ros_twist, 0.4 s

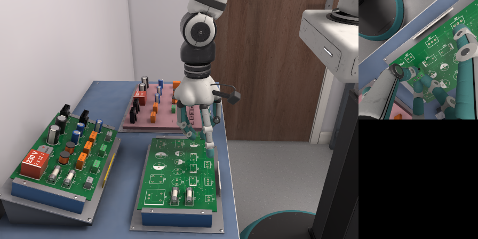R 451 167 76, -1 8 -100, 100 0 -1, 9, tips 0 -13 147, 90 -29 145, 7 10 147, -7 10 146, -95 -31 143. Base. Camera 454 846 516, 5 -86 -51, -100 -5 -1

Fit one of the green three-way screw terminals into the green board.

twist: {linear: {x: -0.052, y: 0.125, z: -0.046}, angular: {x: 0.01, y: 0.01, z: 0.00}}
gripper: {position: 0.000}
thumb: {thumb_x: 0.000, thumb_y: 0.000, thumb_z: 0.000}
index: {index_x: 0.000, index_y: 0.000, index_z: 0.000}
middle: {middle_x: 0.000, middle_y: 0.000, middle_z: 0.000}
ring: {ring_x: 0.000, ring_y: 0.000, ring_z: 0.000}
little: {little_x: 0.000, little_y: 0.000, little_z: 0.000}
cmd_vel: {linear: {x: 0.000, y: 0.000}, angular: {z: 0.000}}
